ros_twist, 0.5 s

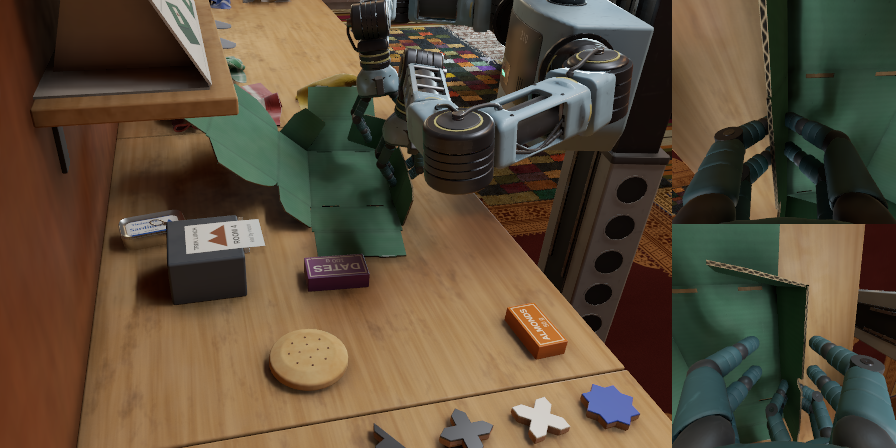R 351 -50 883, -17 6 -98, -99 -3 17, 51, tips 19 -33 131, 19 34 131, -19 34 131, -19 -33 131. L 333 58 836, 11 -10 -99, 99 3 10, 0, tips 19 6 130, 19 -7 130, -19 -7 131, -19 6 130. Base. Camera 486 1124 1396, -3 -85 -53, -100 2 3

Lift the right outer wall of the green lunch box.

right_twist: {linear: {x: 0.033, y: 0.002, z: -0.095}, angular: {x: 0.00, y: 0.00, z: 0.00}}
right_gripper: {position: 0.051}
right_thumb: {thumb_x: 0.000, thumb_y: 0.000, thumb_z: 0.000}
right_index: {index_x: 0.000, index_y: 0.000, index_z: 0.000}
right_middle: {middle_x: 0.000, middle_y: -0.002, middle_z: -0.001}
right_ring: {ring_x: 0.000, ring_y: 0.000, ring_z: 0.000}
left_twist: {linear: {x: 0.000, y: 0.001, z: 0.000}, angular: {x: 0.00, y: 0.00, z: 0.00}}
left_gripper: {position: 0.000}
left_thumb: {thumb_x: 0.000, thumb_y: 0.000, thumb_z: 0.000}
left_index: {index_x: 0.000, index_y: 0.000, index_z: 0.000}
left_middle: {middle_x: 0.000, middle_y: -0.002, middle_z: 0.002}
left_ring: {ring_x: 0.000, ring_y: 0.000, ring_z: 0.000}
cmd_vel: {linear: {x: 0.000, y: 0.000}, angular: {z: 0.000}}
